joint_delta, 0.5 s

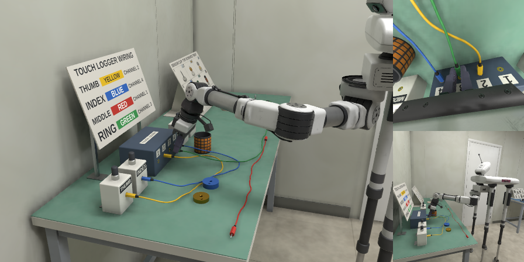R joints -63 97 88 96 -86 -75 -35, 829 135 55, 34 1 -94, -1 100 1, 12. Torso joints 505. Base. Camera 398 1232 563, 29 -89 -35, -95 -31 -1

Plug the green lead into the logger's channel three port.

R527495501456502498517489 B500500500
